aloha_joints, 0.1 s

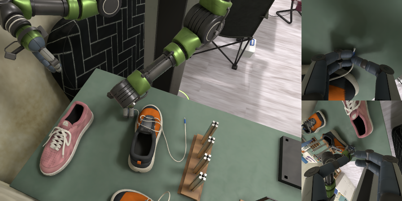R joints 39 -1 113 75 -110 117, 425 -291 272, 11 49 -86, -49 -73 -48, 13, tips 0 -16 129, 12 14 131, -12 14 131. L joints -40 16 58 29 -101 46, 364 -82 6, 1 0 -100, -99 -13 -1, 0, tips 0 8 128, 12 -7 131, -12 -5 131. Torso joints 773. Base. Camera 810 71 790, -55 -8 -83, -22 98 4
[-0.696, 0.278, 1.004, 0.498, -1.764, 0.800, 0.00, 0.000, 0.008, 0.128, 0.012, -0.007, 0.131, -0.012, -0.005, 0.131, 0.682, -0.013, 1.968, 1.303, -1.914, 2.036, 0.10, 0.000, -0.016, 0.129, 0.012, 0.014, 0.131, -0.012, 0.014, 0.131, 0.773, 0.000, 0.000, 0.000]

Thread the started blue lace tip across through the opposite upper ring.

[-0.696, 0.262, 1.060, 0.502, -1.799, 0.820, 0.00, 0.000, 0.005, 0.127, 0.012, -0.003, 0.129, -0.012, -0.002, 0.129, 0.682, -0.014, 1.969, 1.303, -1.914, 2.036, 0.10, 0.000, -0.016, 0.129, 0.012, 0.014, 0.131, -0.012, 0.015, 0.131, 0.773, 0.000, 0.000, 0.000]
